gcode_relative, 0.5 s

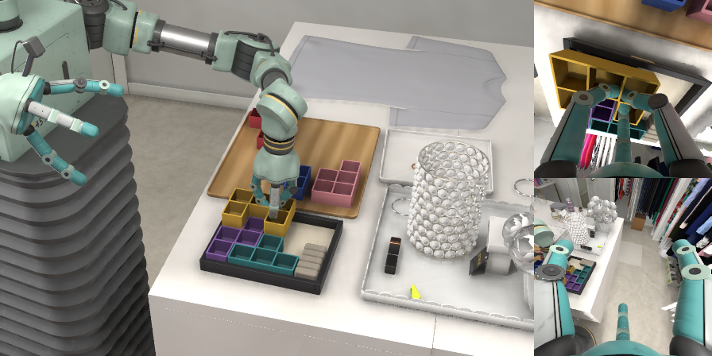R 407 -265 440, 88 26 -39, 13 -93 -33, 142, tips 0 -82 147, 71 41 147, -71 41 147. L 523 107 64, -6 -4 -100, 61 79 -7, 4, tips 0 4 144, 12 -5 146, -11 -5 146. Base. Camera 1025 -1025 1059, -33 73 -59, 91 41 -1

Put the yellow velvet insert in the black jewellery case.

T2 G91 G1 X1.0 Y-1.7 Z-2.7 A-0.5 B-0.3 C-0.5 S0.0
